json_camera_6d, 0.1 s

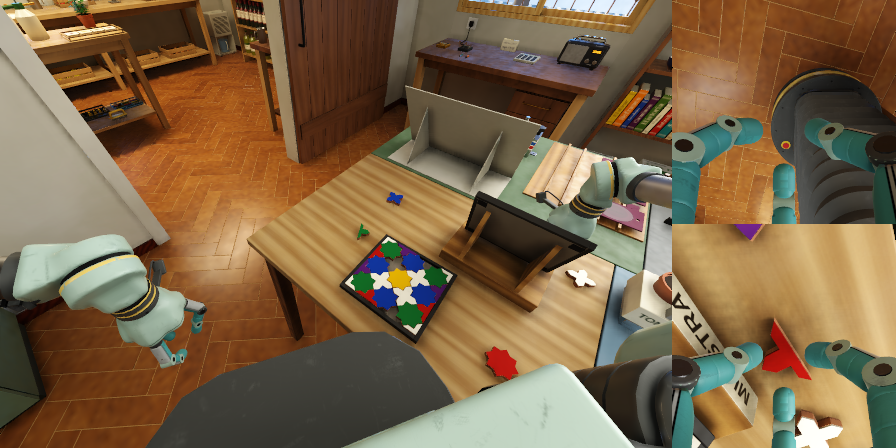R 568 69 711, 0 68 74, 99 10 -9, 37, tips 0 -27 146, 23 13 147, -23 13 147. L -295 218 501, 0 68 74, 68 -54 49, 37, tips 0 26 147, 23 -13 147, -23 -13 147. Base. Head -17 47. Camera 602, 0 -68 -74
{"right": {"position": [0.568, 0.069, 0.711], "rotation": [0.140, -0.730, 0.668, 0.990, 0.103, -0.095], "gripper": 0.037, "thumb": [0.000, -0.027, 0.146], "index": [0.023, 0.013, 0.147], "middle": [-0.023, 0.013, 0.147]}, "left": {"position": [-0.295, 0.218, 0.501], "rotation": [-0.730, -0.505, 0.461, 0.684, -0.536, 0.495], "gripper": 0.037, "thumb": [0.000, 0.026, 0.147], "index": [0.023, -0.013, 0.147], "middle": [-0.023, -0.013, 0.147]}, "base": [0.000, 0.000, 0.000], "head": [-0.301, 0.823]}

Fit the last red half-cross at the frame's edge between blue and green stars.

{"right": {"position": [0.567, 0.075, 0.721], "rotation": [0.140, -0.731, 0.668, 0.990, 0.103, -0.095], "gripper": 0.026, "thumb": [0.000, -0.023, 0.147], "index": [0.018, 0.010, 0.147], "middle": [-0.018, 0.010, 0.147]}, "left": {"position": [-0.295, 0.218, 0.501], "rotation": [-0.730, -0.504, 0.462, 0.684, -0.537, 0.494], "gripper": 0.037, "thumb": [0.000, 0.026, 0.147], "index": [0.024, -0.014, 0.147], "middle": [-0.023, -0.013, 0.147]}, "base": [0.000, 0.000, 0.001], "head": [-0.300, 0.823]}
